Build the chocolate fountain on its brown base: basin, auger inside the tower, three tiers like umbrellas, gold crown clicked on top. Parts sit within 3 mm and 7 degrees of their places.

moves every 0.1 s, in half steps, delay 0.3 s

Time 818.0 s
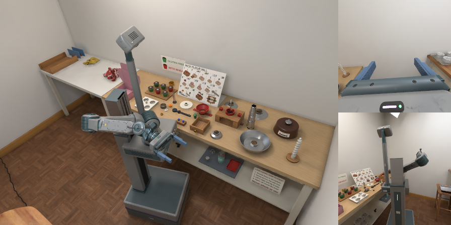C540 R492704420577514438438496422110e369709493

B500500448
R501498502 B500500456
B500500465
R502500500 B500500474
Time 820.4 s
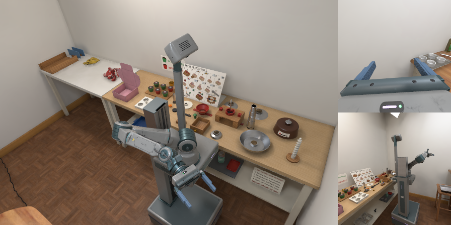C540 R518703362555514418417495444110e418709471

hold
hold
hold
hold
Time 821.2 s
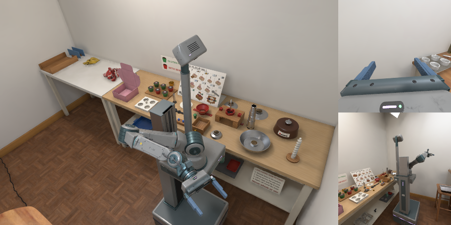C540 R526703356555514418417496444110e428709463

R509496506500498498500
R522490513503496495500
R534484520506494491500e512476501
R549480530509494490500e518466502
R562476541511492488500e520460501
R576476552514488485500e525456500
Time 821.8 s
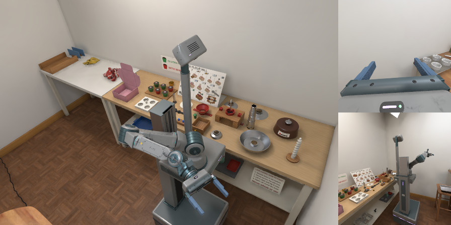C540 R528703358556514419418497443110e429709463

R588476561519486482500e531450501
R602480573523484481500e537444500
R612486585527482482500e543438500
R619496597531480482500e549436501
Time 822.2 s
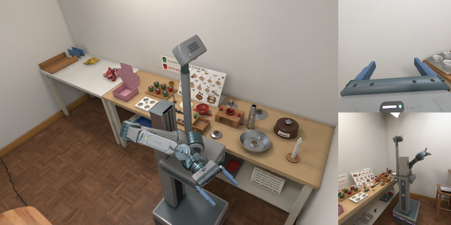C540 R538699364561515422421507439110e433701463

R624508611537480484500e557434503
R630520622542480485500e567430505
R631536635548482488500e574428507
R627552644549484493500e584428509
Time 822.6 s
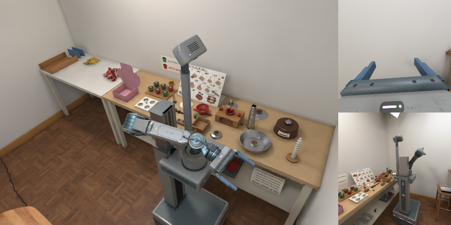C540 R562695382573519434432531434110e441689463

R618566648547486501500e592430511
R607578648541488509500e599434515
R594586643531490515500e605440518
R582590634517490522500e610446521
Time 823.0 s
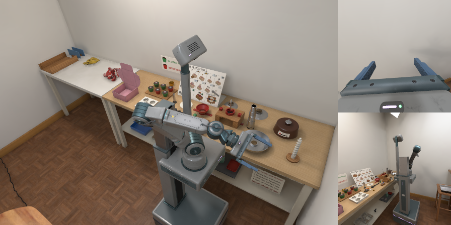C540 R588702409582531451443557440110e456674465

R570592623504488528500e615452525
R562592613491484531500e619460527
R555590607481482530500e621468528
R549590606475478529500e620478530
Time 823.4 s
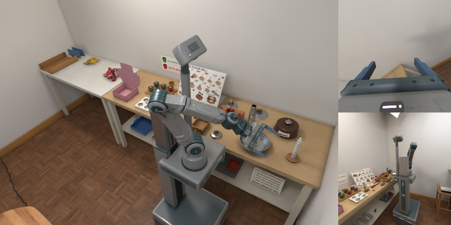C540 R608719438581548466441564450110e478661468

R544590604471476528500e620486530
R535592605471474526500e618496529
R525594606476472525500
R514594608478472524500
